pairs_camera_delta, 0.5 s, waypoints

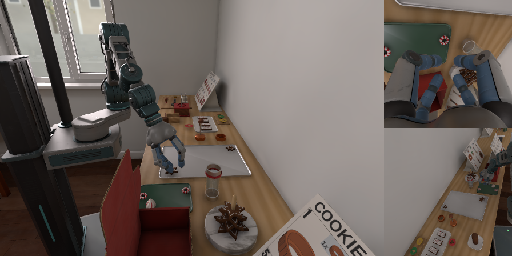R -61 128 701, 41 90 17, 72 -20 -66, 37, tips 0 -28 158, 28 0 158, 0 28 157, -27 0 157. Base. Camera 540, 2 -91 -42

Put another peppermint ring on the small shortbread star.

position x=-129 y=+70 z=+7 rotation rx=+2.7 ry=-7.3 rz=+12.4 grip=+1 thumb thumb_x=+0 thumb_y=+0 thumb_z=-1 index index_x=+0 index_y=+0 index_z=+0 middle middle_x=+0 middle_y=+0 middle_z=+0 ring ring_x=+0 ring_y=+0 ring_z=+0 | base forward=+0 left=+0 turn_left=+0.0
